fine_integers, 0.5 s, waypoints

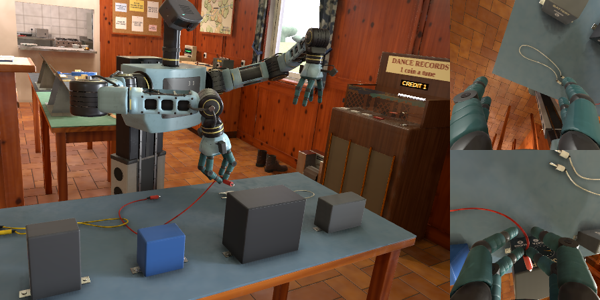R 461 -200 176, 6 25 -97, 38 89 25, 19, tips 19 -18 131, 19 17 131, -19 9 129, -19 -9 130. L 486 277 359, 0 0 -100, 0 -100 0, 112, tips 19 66 131, 19 -66 131, -19 -66 131, -19 66 131. Base. Camera 1073 -1037 571, -56 78 -29, 79 60 9
46098,-19956,17623,6092,30490,3995,1888,1858,-1840,13118,1857,1668,13127,-1857,863,12944,-1857,-920,12971,48556,27704,35934,31415,12,-31,11170,1857,6611,13104,1857,-6611,13103,-1857,-6610,13103,-1857,6615,13101,0,0,0

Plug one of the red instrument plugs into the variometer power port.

49090,-9343,10392,8725,30257,1080,1912,1858,-1845,13115,1857,1723,13123,-1857,-434,12318,-1857,418,12313,48708,27796,35868,31411,5,-40,11170,1857,6611,13104,1857,-6611,13103,-1857,-6610,13103,-1857,6615,13101,-9,-4,0
